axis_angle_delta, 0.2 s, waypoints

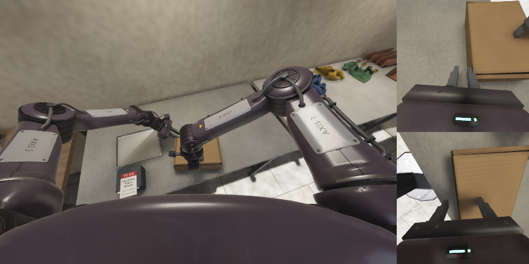R 360 23 902, 14 0 -99, 99 5 14, 70. L 536 121 875, -4 -68 -73, -100 6 0, 20. Base. Head 0 57. Camera 126 2 1557, 54 0 -84, 0 -100 0

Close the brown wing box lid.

right position: -0.1 0.0 -1.2; rotation: -0.03 1.00 -0.01 2.0; gripper: 7.0
left position: -0.1 -0.1 -0.1; rotation: -0.80 0.45 -0.38 0.2; gripper: 2.0
base: 0.0 0.0 0.0
head: -0.1 0.0
